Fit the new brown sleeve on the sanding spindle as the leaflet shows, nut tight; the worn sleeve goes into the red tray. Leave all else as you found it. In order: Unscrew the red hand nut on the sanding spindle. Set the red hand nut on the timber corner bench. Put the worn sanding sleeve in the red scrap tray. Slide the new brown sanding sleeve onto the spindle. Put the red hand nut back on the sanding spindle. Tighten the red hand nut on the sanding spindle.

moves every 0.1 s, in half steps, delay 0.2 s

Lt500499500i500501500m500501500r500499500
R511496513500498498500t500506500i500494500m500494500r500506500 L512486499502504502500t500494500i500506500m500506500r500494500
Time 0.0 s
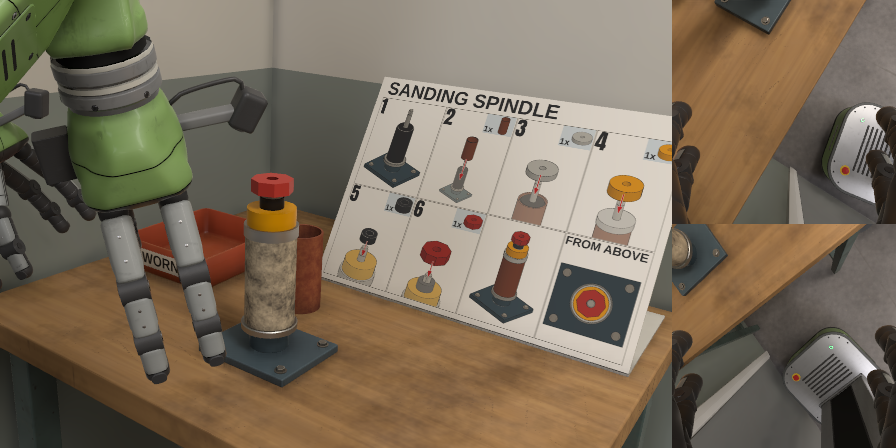C519 R475553376513596526534521408126t518426647i518574647m482574647r482426647e437531300 L431567433548587500490505401126t518574647i518426647m482426647r482574647e363540372

R531492535498494498500t500512500i500489500m500489500r500511500 L532466501507512509500t500488500i500512500m500512500r500488500
R550490559498490496500t500511500i500489500m500489500r500511500 L554446505511520513500t500489500i500511500m500511500r500489500
R567488573497488494500t500509499i500490499m500490499r500510499 L570434507512526517500t500491500i500511500m500511500r500489500
R576486578497486492500t500506500i500489500m500489500r500511500 L580430508512528519500t500494500i500511500m500511500r500489500
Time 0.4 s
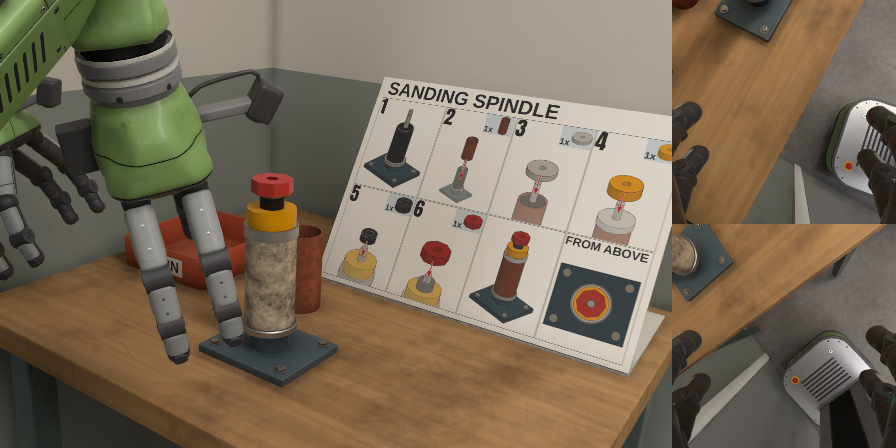C519 R481552383514596526538519410110t518437647i518563647m482563647r482437647e441531309 L437561434544590500483509402109t518563647i518437647m482437647r482563647e368537377

R581482575497484492500t500505500i500489500m500489500r500511500 L580434506512530519500t500495500i500511500m500511500r500489500
R583480569497484492500t500505500i500488500m500488500r500512500 L578440504510530519500t500495500i500511500m500511500r500489500
R586480561497484492500t500507500i500489500m500489500r500511500 L576444504510530517500t500493500i500511500m500511500r500489500
R593478554497482490500t500508500i500489500m500489500r500511500 L576450504508530517500t500492500i500511500m500511500r500489500
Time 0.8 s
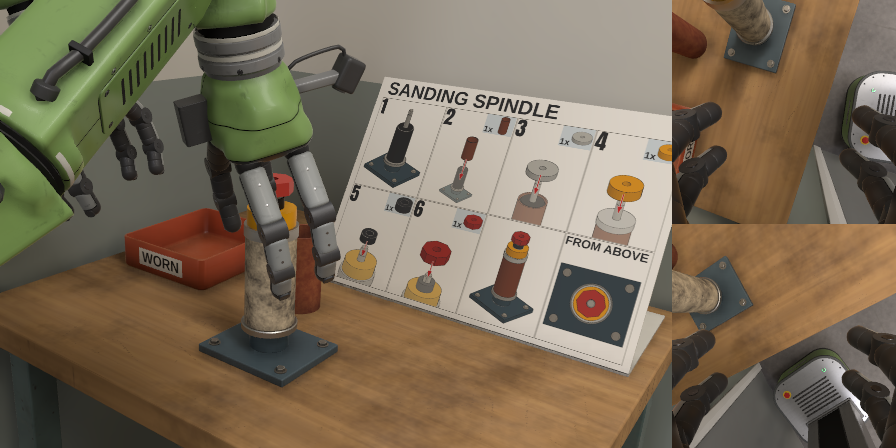C519 R498549399515596524548514414089t518445647i518550647m482550647r482450647e452528328 L453548435531595500461512409089t518555647i518450647m482450647r482550647e384526389

R596478546497480488500t500508500i500495500m500495500r500505500 L576458506508532517500t500492500i500511500m500511500r500488500
R599476534497478488500t500509500i500495500m500495500r500505500 L576464506506532519500t500491500i500512500m500512500r500488500
R602474521495478487500t500509500 L576468504506530519500t500491500i500512500m500512500r500489500
R592474503495478489500t500501500i500493499m500493499r500507499 L576474504506530517500t500491500i500505500m500505500r500495500
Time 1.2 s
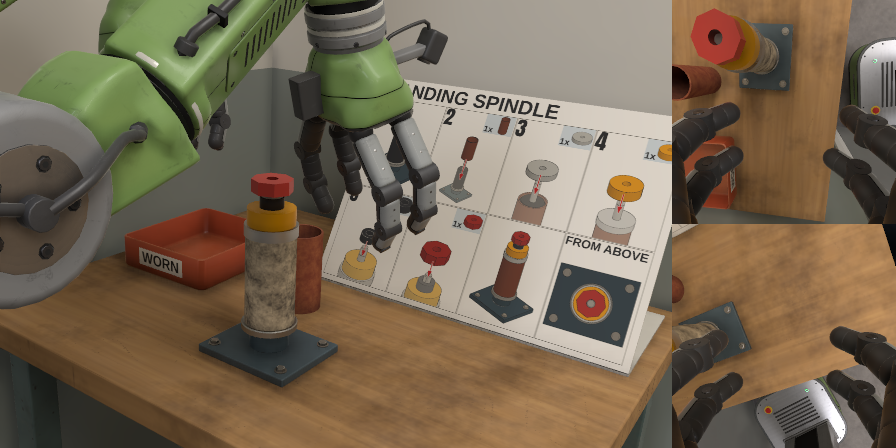C519 R518545408518596523561507421069t518455647i518540647m482540647r482460647e464523342 L469540437517598499440510421065t518545647i518464647m482464647r482536647e402512396

R571478489495482489500t500509499i500481497m500481497r500519497 L574480504504532517500t500489500i500504500m500504500r500496500
R542484486499488492500t500503500i500497500m500497500r500503500e517494506 L568486505503530514500t500499499i500503499m500503499r500497499e573424517
R515492491501494494500i500506501m500506501r500494501 L558490504503526512500t500493498i500515496m500515496r500485496e563430514
L536494504503542508500t500496500i500501500m500501500r500499500e543460510
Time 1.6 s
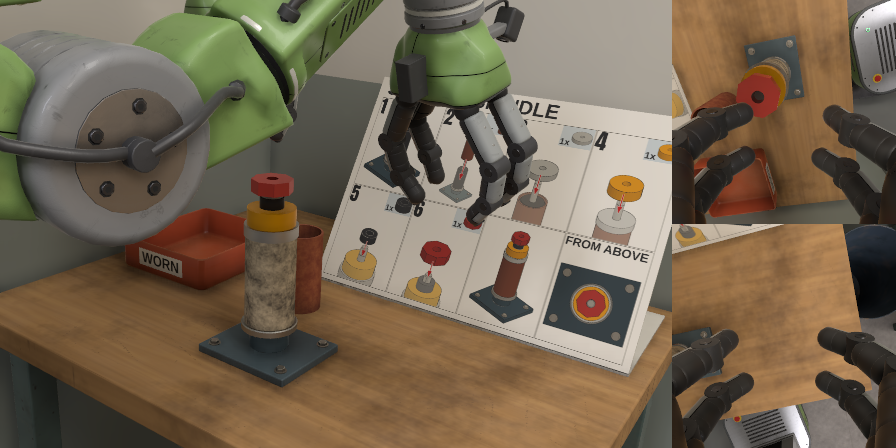C519 R534541408521595522570501429048t518464646i518528645m482528645r482472645e472518346 L485536438503600499423502436047t518534647i518471647m482471647r482529647e419497400

Rt500499500 L512498501502574502500
L498498502500596498500t500499500i500498501m500498501r500502501
L494498499500602498500t500498500i500497500m500497500r500503500
L496500498500602498500i500498500m500498500r500502500
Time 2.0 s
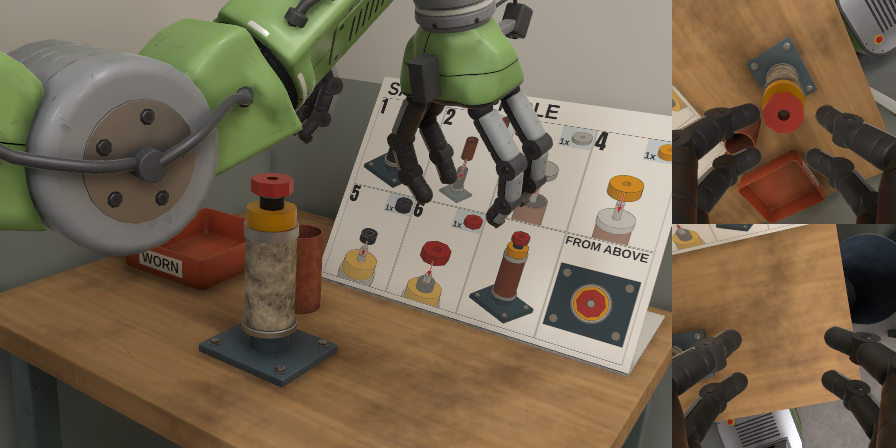C519 R534541408522595522571500430059t518462647i518537647m482537647r482463647e473519346 L490535438499600500402499479040t518530646i518474646m482474646r482526646e425492402

R498498498 L498500498500604498500
L498500498500604500500e502502502
L496498500500604500500
L494498499500604500500
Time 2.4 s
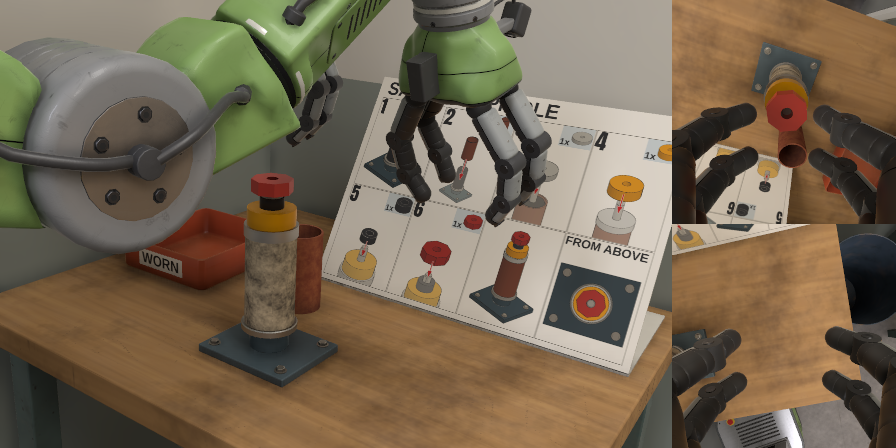C519 R534541408522595522571500430060t518462647i518538647m482538647r482462647e473519346 L490535438500600500414500550040t518528646i518472646m482472646r482528646e425495402

L494500499500602500500e504504502
L496498498500602500500
Re502502502 L496498498500604500500e500494500
L496498498500604500500
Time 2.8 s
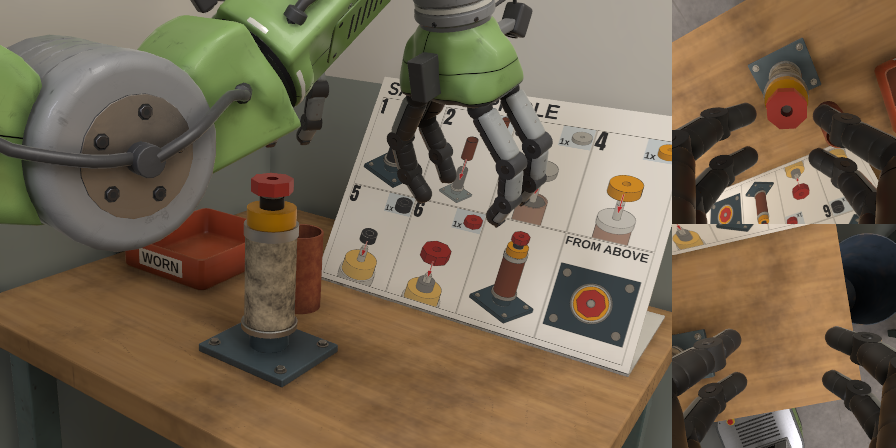C519 R534541408522595522571500430060t518462647i518538647m482538647r482462647e472519346 L490535438500600500470500595040t518528646i518472646m482472646r482528646e425495402

Re504502502 L496498498500604500500e500496502
L496500498500604500500
L496498498500604500500
L496498498500578500500
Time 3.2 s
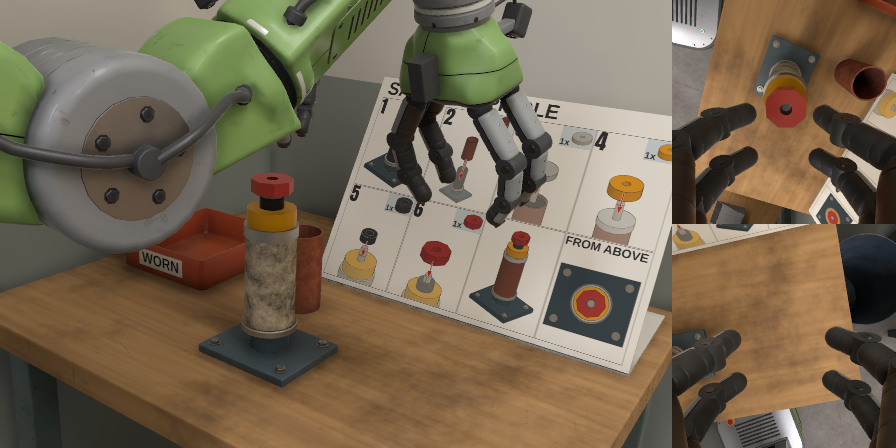C519 R534541408522595522571500430060t518462647i518538647m482538647r482462647e473519346 L490535438500600500543500590040t518528646i518472646m482472646r482528646e425495402

L496496500500538498500
hold
L494498497500500500500
hold
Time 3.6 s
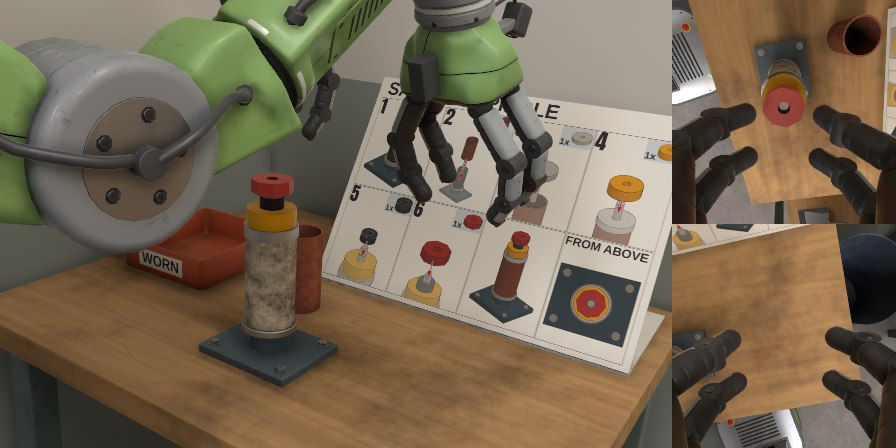C519 R534541408522595522571500430060t518462647i518538647m482538647r482462647e473519346 L490535438500600500572500570040t518528646i518472646m482472646r482528646e425496402

hold
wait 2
R494496497 L492496497
hold
hold
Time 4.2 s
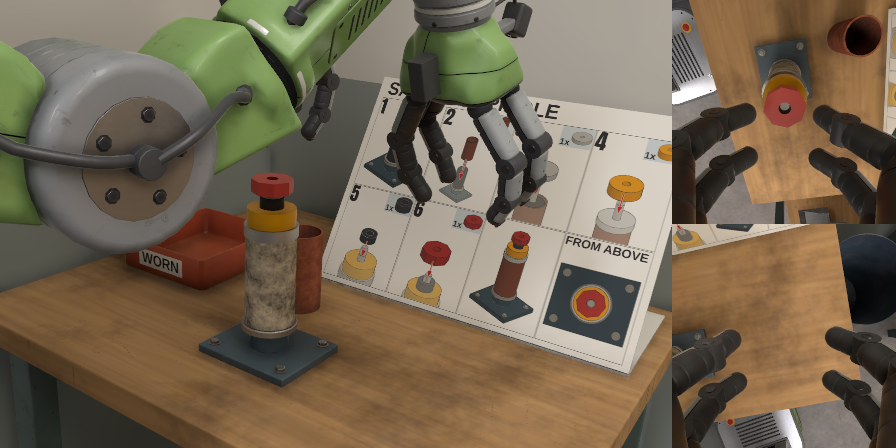C519 R534541408522595522571500430060t518462647i518538647m482538647r482462647e472519346 L490535438500600500572500570040t518528646i518472646m482472646r482528646e425496402

R496498500
hold
L496500500500502500500t500502500i500498500m500498500r500502500
L496516500500512500500
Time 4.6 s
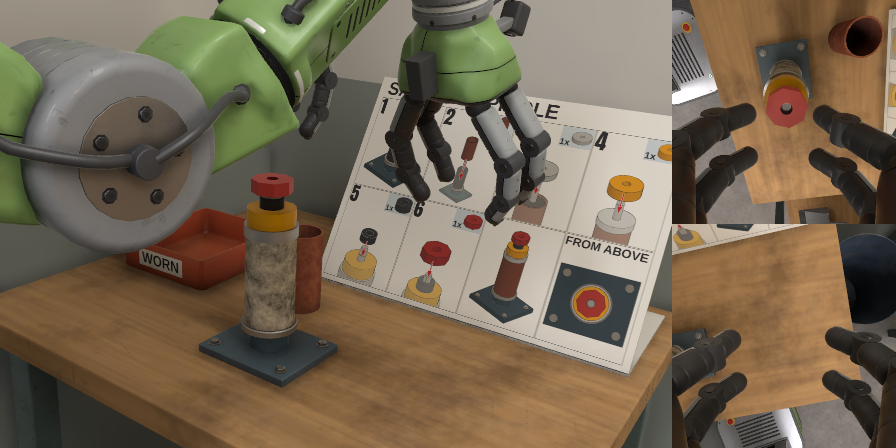C519 R534540408522595522571500430060t518462647i518538647m482538647r482462647e472519346 L489535438500600500572500570040t518528646i518472646m482472646r482528646e425496402

L496534502500524500500
L494548501500528500500
L496552504500524498500t500498500i500502500m500502500r500498500
L496548502500514498500t500492500i500508500m500508500r500492500
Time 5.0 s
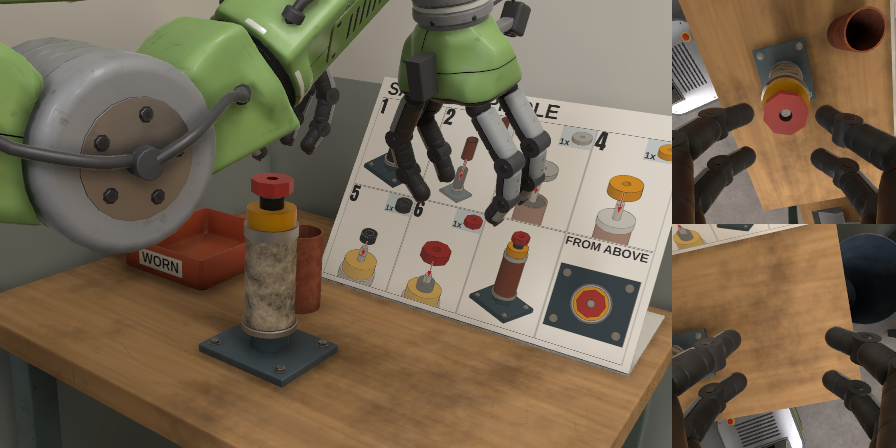C519 R534540408522595522571500430060t518462647i518538647m482538647r482462647e472519346 L489541439499600500580501559043t518530646i518470646m482470646r482529646e425500402

L496538500500506498500t500488500i500512500m500512500r500488500
L496522498t500489500i500511500m500511500r500489500
Lt500495499i500508498m500508498r500492498
Lt500488495i500518493m500518493r500482493
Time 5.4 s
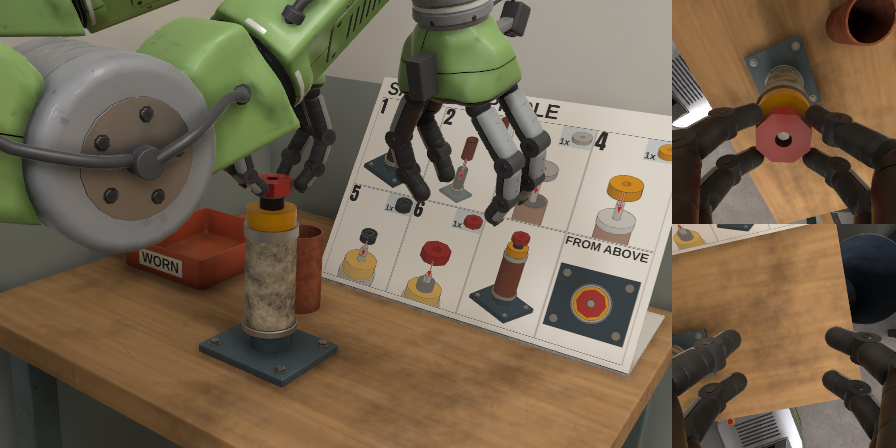C519 R534540408522595522571500430060t518462647i518538647m482538647r482462647e472519346 L489550439500600500584500554023t518519647i518480647m482480647r482520647e424505402

Lt500481491i500528486m500528486r500473487
L496498498t500484492i500523489m500523489r500477489
Lt500488495i500519492m500519492r500481492
Lt499485493i500522490m500522490r500478490
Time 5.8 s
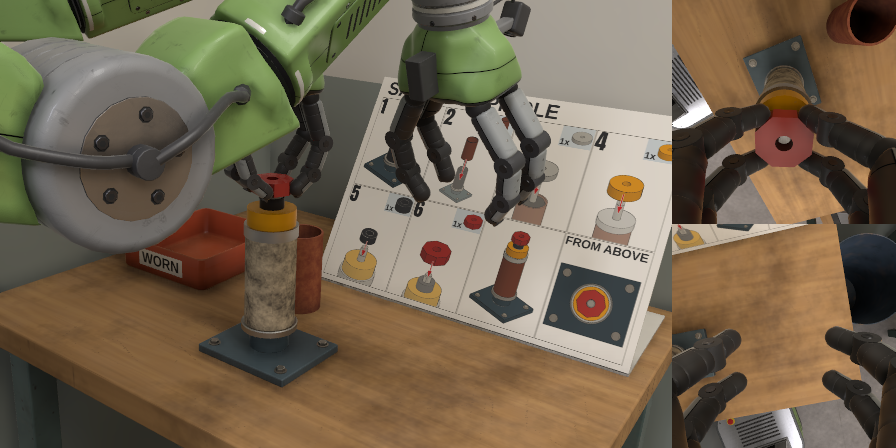C519 R534541408522595522571500430060t518462647i518538647m482538647r482462647e472519346 L489550439500600500584500554019t519517645i518482645m482483645r482517645e423505402

Lt499486494i500522491m500521491
L496496498500496500500i500520491m500520491r500480491
L496496498500462500500
L496496498500420500500t499485494i500522491m500522491r500478491
L496496498500396500500t499486494i500521491m500521491r500479491
L496496498500392500500i500522490m500522490r500478490
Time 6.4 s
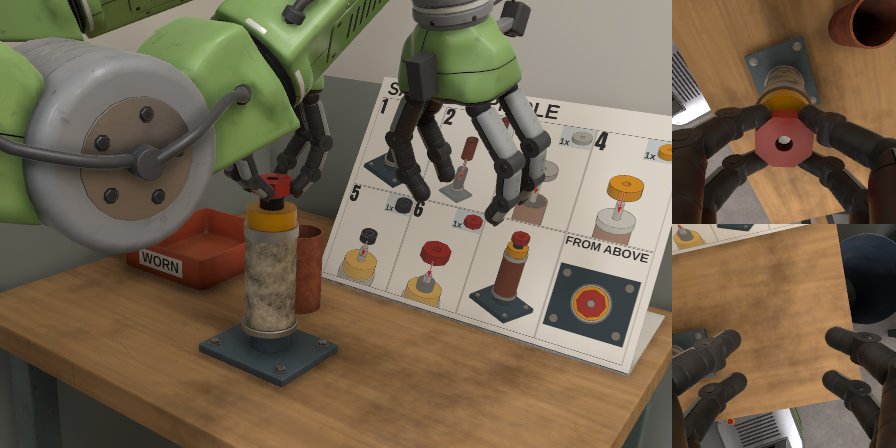C519 R534540408522595522571500430060t518462647i518538647m482538647r482462647e472519346 L489550439500600500573500568019t519517645i518482645m482482645r482517645e423505402

L496496498500392500500t500483492i500525488m500525488r500475488
L496496498500390500500t500481491i500528486m500528486r500472486
L496496498500390500500t500480490i500529485m500529485r500470485
L496496498500390500500
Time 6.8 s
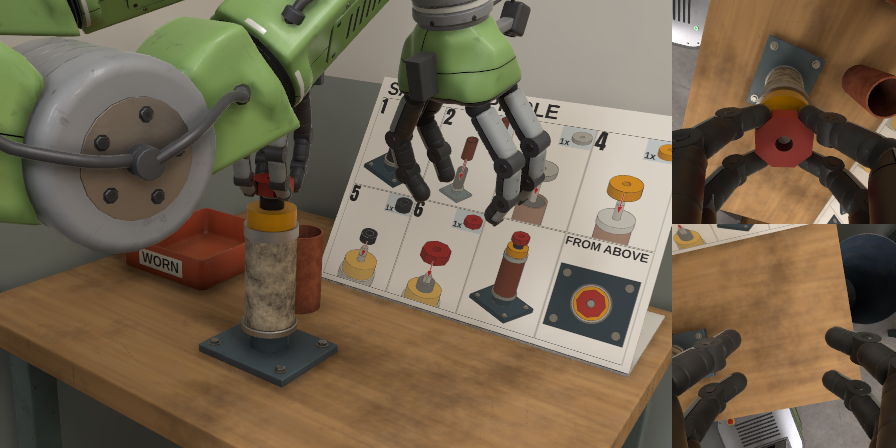C519 R534540408522595522571500430060t518462647i518538647m482538647r482462647e472519346 L489550439500600500505500600019t519517645i518483645m482483645r482517645e423503401

L496496498500390500500t499480491
L496496498500390500500
L496496498500390500500
L496496498500390500500
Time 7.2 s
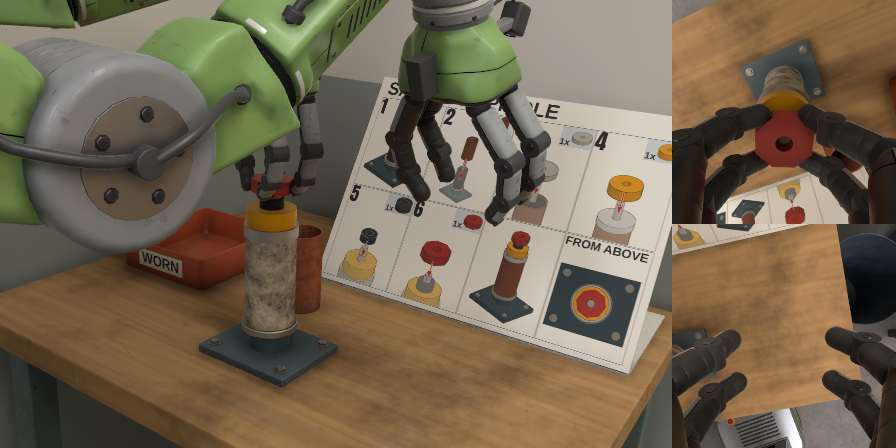C519 R534540408522595522571500430060t518462647i518538647m482538647r482462647e472519346 L489550439500600500432500574018t519517645i518483645m482483645r482517645e423500401

L496496498500390500500
L496496498500392500500
L496496498500390500500
L496496498500390500500
